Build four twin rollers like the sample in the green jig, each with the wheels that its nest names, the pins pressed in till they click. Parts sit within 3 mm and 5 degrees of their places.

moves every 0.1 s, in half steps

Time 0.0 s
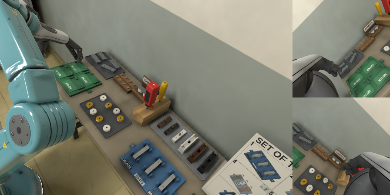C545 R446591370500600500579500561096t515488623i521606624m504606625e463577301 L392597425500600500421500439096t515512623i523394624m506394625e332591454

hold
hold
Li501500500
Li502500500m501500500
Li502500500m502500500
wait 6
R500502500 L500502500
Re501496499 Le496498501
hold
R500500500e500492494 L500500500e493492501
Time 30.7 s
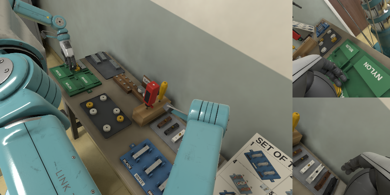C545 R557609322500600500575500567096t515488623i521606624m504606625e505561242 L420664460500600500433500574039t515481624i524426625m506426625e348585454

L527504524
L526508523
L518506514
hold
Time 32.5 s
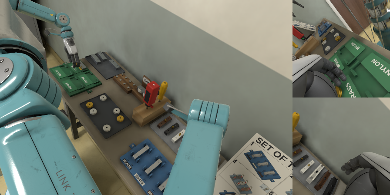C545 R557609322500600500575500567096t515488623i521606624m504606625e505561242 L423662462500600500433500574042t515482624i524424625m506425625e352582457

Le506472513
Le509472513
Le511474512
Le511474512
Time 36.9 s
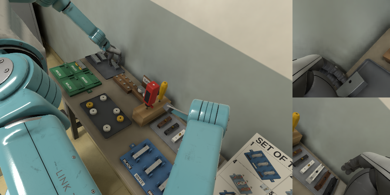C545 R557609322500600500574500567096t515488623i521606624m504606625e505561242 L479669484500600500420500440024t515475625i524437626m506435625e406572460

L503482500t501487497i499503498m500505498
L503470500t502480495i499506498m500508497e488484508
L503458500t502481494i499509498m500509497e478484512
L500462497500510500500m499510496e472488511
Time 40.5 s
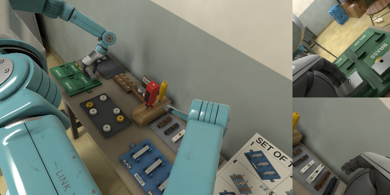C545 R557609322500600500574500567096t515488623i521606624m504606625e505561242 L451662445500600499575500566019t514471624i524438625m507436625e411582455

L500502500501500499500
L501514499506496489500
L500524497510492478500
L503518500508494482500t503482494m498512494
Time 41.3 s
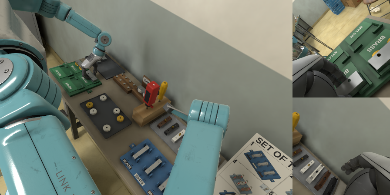C545 R557609322500600500575500567096t515488623i521606624m504606625e505561242 L452666446511599505572489568018t515470624i525438625m505436625e406583456

hold
hold
Lt502487497i499506499m500510496
Lt501496499i500502500m500503499
L501500501t500501500i500499500m500499500
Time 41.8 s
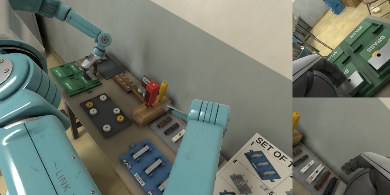C545 R557609322500600500574500567096t515488623i521606624m504606625e505561242 L452666446511599505572489568019t515471624i525438625m506436625e406583456

L500500500t500501500i500498500m500498500
L499500499t500501500i500498500m500498500
L497496497t500502500i500497500m500497500
L497480497t500505500i500493500m500494500
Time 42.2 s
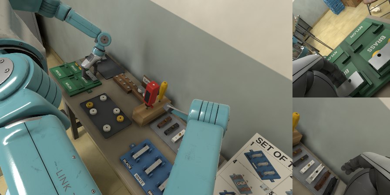C545 R557609322500600500574500567096t515488623i521606624m504606625e505561242 L452666445511599505572489568024t515473624i525435625m506433625e406583457

L500464494500498500500t500511500i500489500m500490500e494476511
L517468474497484500500i499490500m500493500e504482504
L538480450496466501500t500505500i499495500m501496500
L560492423493448501500
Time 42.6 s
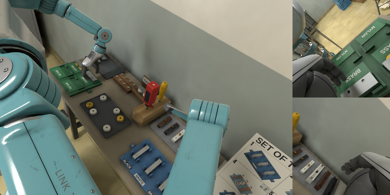C545 R557609322500600500574500567096t515488623i521606624m504606625e505561242 L455660440510599505563490577044t515483624i524424625m506424625e406580457

L572498403491434502500
L580500394491428502500e530522476
L581500393491428502500e530518476
L581500393493428501500e530518476
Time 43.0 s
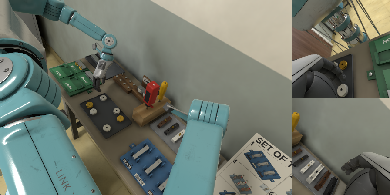C545 R557609322500600500575500567096t515488623i521606624m504606625e505561242 L471659419506600504519495598044t515483624i524424625m507424625e413584452

L580500391493426501500e530516473
L580500391494426500500e536512471
L581502393496426501500e544506466
L575512401496426501500e549504459
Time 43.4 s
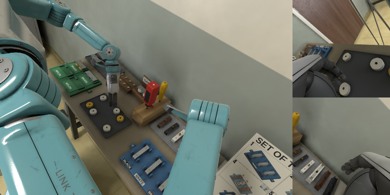C545 R557609322500600500575500567096t515488623i521606624m504606625e505561242 L488660396502600503466498594044t515483624i524424625m507424625e421587446

L567518413496430501500e549502456
L548520436497442500500
L529520461499456499500
L514512482499474499500
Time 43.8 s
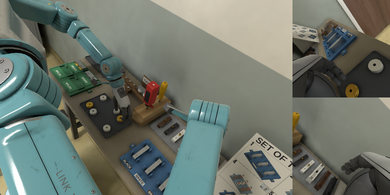C545 R557609322500600500575500567096t515488623i521606624m504606625e505561242 L499664382500600501430499571044t515483624i524424625m507424625e429588438

hold
hold
hold
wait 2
L499502501
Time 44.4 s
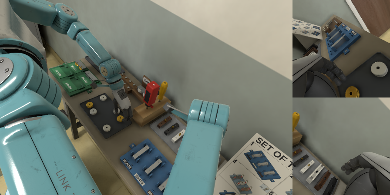C545 R557609322500600500574500567096t515488623i521606624m504606625e505561242 L499664381500600500427500568044t515483624i524424625m507424625e429588437

hold
hold
hold
L501520501t501495500i500505500m500505500
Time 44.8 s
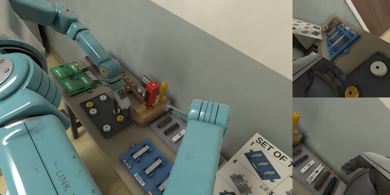C545 R557609322500600500575500567096t515488623i521606624m504606625e505561242 L499665381500600500427500568043t515483624i524424625m507424625e429588438

L501536501
L500530500t500495500i500505500m500505500
Lt500496500i500505500m500505500
Lt500496500i500505500m500505500
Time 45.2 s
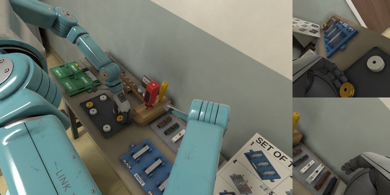C545 R557609322500600500575500567096t515488623i521606624m504606625e505561242 L499670382500600500427500568030t515477624i524431625m507431625e429591435

Lt500496500i500505500m500505500
Lt500496500i500505500m500505500
Lt500501500i500499500m500505500
Lt500497499i500502499m500501499
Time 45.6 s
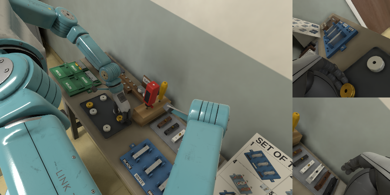C545 R557609322500600500574500567096t515488623i521606624m504606625e505561242 L499669382500600500427500568027t515477625i524433626m507436626e429591435

L499494501t501492498i499503499m500502499
L500480500t501489498i499504499m500502498
L494464508t500492499
L479452524
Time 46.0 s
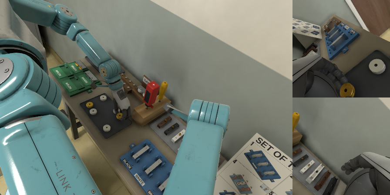C545 R557609322500600500574500567096t515488623i521606624m504606625e505561242 L498664383500600501427500568025t515474624i523433625m507435625e428589438

L456456550500502500500t500492498i500505499m499504499
L432472577499504501500t501491498e434466573
L413490594499504501500t501490498i500506499e414468574
L407496600500506500500i499506499m500505499e403472568
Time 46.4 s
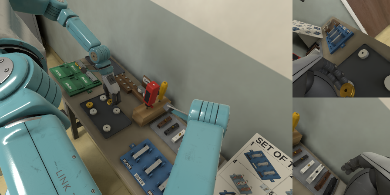C545 R557609322500600500574500567096t515488623i521606624m504606625e505561242 L483659399501600500429500570025t515474624i524433626m506435625e415583452

L407500600e398478557
L408502601499504501500e397478547
L408502601499506501500e395478535
L407500600500506503500e395482524
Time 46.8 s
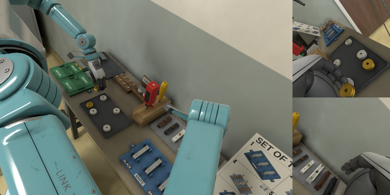C545 R557609322500600500574500567096t515488623i521606624m504606625e505561242 L464659421501600500431501573025t515474624i524434626m506435625e393578462

L408500598500504503500e397486514
L410502597e403488506
L421508589500502500500e419492500
L438518572e445500495
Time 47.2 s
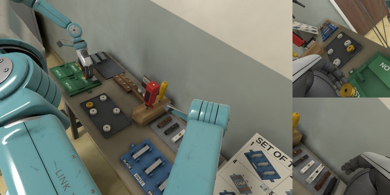C545 R557609322500600500574500567096t515488623i521606624m504606625e505561242 L446660440501600500433501574025t515474624i524434626m506435625e372575464

L462526547
L484528525
L500522508
hold
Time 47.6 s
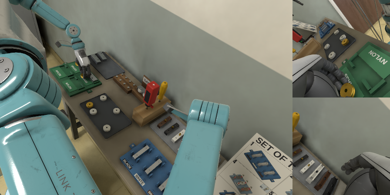C545 R557609322500600500575500567096t515488623i521606624m504606625e505561242 L443665445500600500433500574025t515474624i524434626m506435625e369578463

hold
hold
hold
L503506500t501492499i499504499m500503499
L504508499500502500500t500497500i500501500m500501500
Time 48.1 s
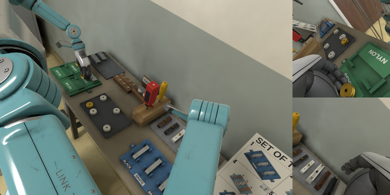C545 R557609322500600500574500567096t515488623i521606624m504606625e505561242 L443666445500600500433500574025t515475625i524434626m506435626e370578463

L503506500t500501500i500499500m500499500
Li500499500m500499500
L500500500t500502500i500498500m500498500
L497498497t500502500i500497500m500497500
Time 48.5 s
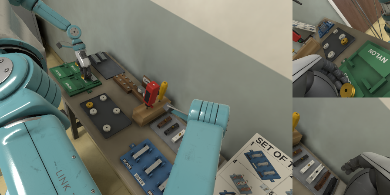C545 R557609322500600500574500567096t515488623i521606624m504606625e505561242 L443666445500600500433500575029t515477625i524432626m506433626e370579463

L482492486t500506500i500494500m500493500
L467490476m500493500
L457492482t500503500
L455498495
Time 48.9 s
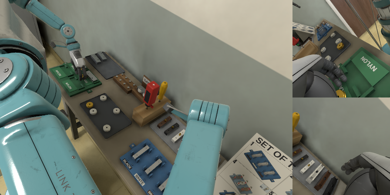C545 R557609322500600500574500567096t515488623i521606624m504606625e505561242 L436665441500600500433500575040t515481625i524426626m506426626e365577462

L464500511t500499500
L478500520
L500500524
L518502524
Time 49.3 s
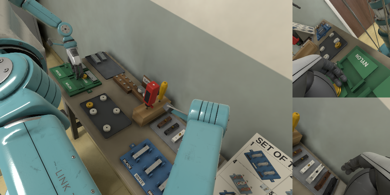C545 R557609322500600500574500567096t515488623i521606624m504606625e505561242 L433665445500600500433500575039t515481625i524426626m506426626e361576462

L527504524e529504506
L526508523
L516506515
hold
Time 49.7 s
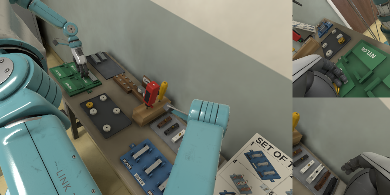C545 R557609322500600500574500567096t515488623i521606624m504606625e505561242 L437666449500600500434500575039t515480625i524426626m506426626e366577462

L501500501
hold
Lm500500499
hold
hold
